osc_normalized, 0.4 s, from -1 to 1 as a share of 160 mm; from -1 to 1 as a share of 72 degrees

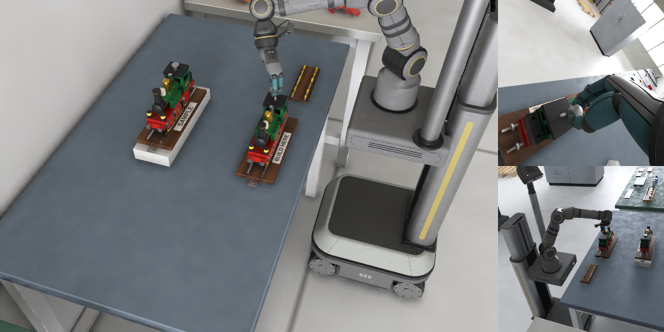R 384 276 178, 0 0 -100, -50 87 0, 15, tips 13 24 104, 20 51 105, 5 52 105. Base. Camera 99 1337 1061, 22 -64 -74, -95 -31 -1

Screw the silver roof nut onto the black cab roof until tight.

[-0.008, -0.003, 0.004, 0.000, 0.000, 0.000, 0.99, 0.000, 0.000, 0.000, 0.000, 0.000, 0.000, 0.000, 0.000, 0.000, -0.006, -0.007, 0.000]
